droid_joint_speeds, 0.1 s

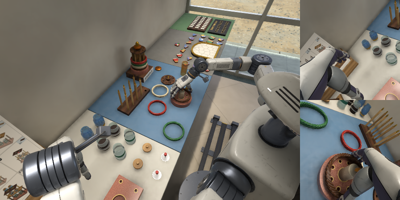R joints 87 61 -89 107 101 -54 -23, 519 -196 56, 0 0 -100, 43 90 0, 96, tips 15 -21 118, 21 113 121, 4 111 123, -13 106 122, -28 102 104. L joints 7 95 37 105 96 -96 18, 411 471 329, 0 0 -100, -100 0 0, 96, tips 15 12 123, 21 -106 124, 4 -106 125, -13 -107 122, -28 -104 102. Torso joints 568. Base. Camera 122 426 792, 51 -44 -74, -68 -73 -3

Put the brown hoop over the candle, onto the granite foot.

[-0.10, -0.02, 0.03, -0.12, 0.18, 0.01, -0.14, 0.00, 0.000, 0.000, 0.000, 0.000, 0.000, 0.000, 0.000, 0.000, 0.000, 0.000, 0.000, 0.000, 0.000, 0.000, 0.000, -0.01, 0.01, 0.00, 0.00, 0.00, 0.01, 0.00, 0.00, 0.000, 0.000, 0.000, 0.000, 0.000, 0.000, 0.000, 0.000, 0.000, 0.000, 0.000, 0.000, 0.000, 0.000, 0.000, 0.000, 0.000, 0.000, 0.00]
